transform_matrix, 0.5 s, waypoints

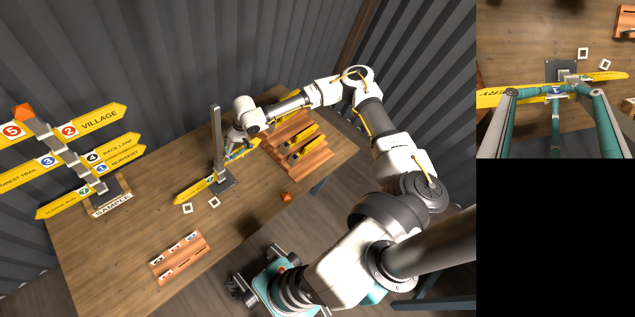R 585 -74 177, 5 18 -98, 50 85 19, 18, tips 0 -15 199, 13 8 200, -14 7 199. Base. Camera 102 274 1104, 41 -34 -84, -60 -80 3
matrix: -0.864 0.501 0.052 0.585 0.502 0.845 0.185 -0.074 0.048 0.186 -0.981 0.177; gripper: 0.018; thumb: 0.000 -0.015 0.199; index: 0.013 0.008 0.200; middle: -0.014 0.007 0.199
base: 0.000 0.000 0.000

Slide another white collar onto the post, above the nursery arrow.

matrix: -0.864 0.501 0.054 0.586 0.501 0.843 0.197 -0.078 0.053 0.198 -0.979 0.206; gripper: 0.041; thumb: 0.000 -0.029 0.199; index: 0.026 0.015 0.200; middle: -0.025 0.015 0.199
